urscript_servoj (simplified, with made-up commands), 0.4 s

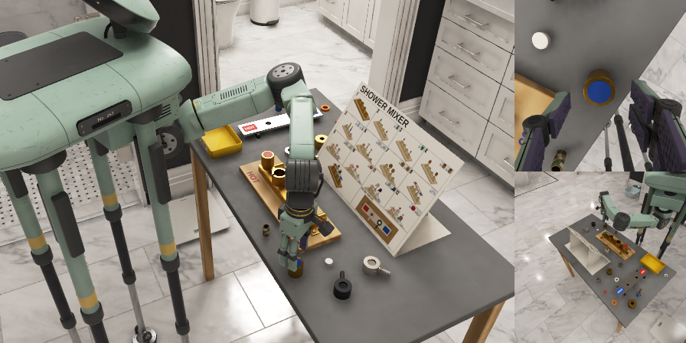R joints 30 108 87 109 72 87 -59, 258 -464 75, 0 0 -100, -98 -18 0, 61. Torso joints 618. Base. Camera -396 -980 1022, 55 54 -64, 70 -71 0
servoj([0.5218, 1.8806, 1.5159, 1.8946, 1.2604, 1.5269, -1.0244])
rq_move(126)
set_torso([0.618])
set_base([0.000, 0.000, 0.0000])

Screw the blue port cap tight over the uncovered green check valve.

servoj([0.5169, 1.8590, 1.5413, 1.9109, 1.2909, 1.4967, -1.0283])
rq_move(147)
